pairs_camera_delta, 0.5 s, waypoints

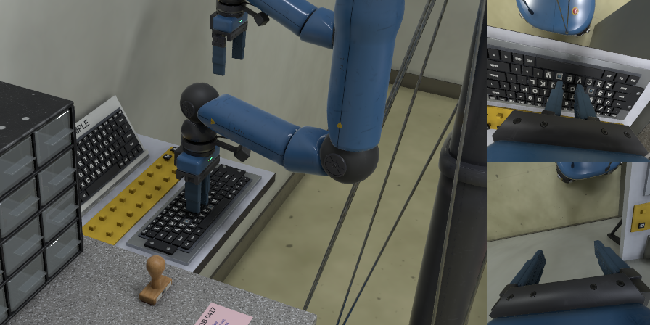R -36 -241 1940, -5 85 52, -42 45 -79, 94. L -93 78 1630, -5 85 52, -41 46 -79, 25. Base. Camera 952, 5 -85 -52

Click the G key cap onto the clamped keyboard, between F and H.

R: position x=+0 y=+0 z=+0 | L: position x=+3 y=+3 z=+10 rotation rx=-0.1 ry=+0.0 rz=+0.0 | base forward=+0 left=+0 turn_left=+0.0
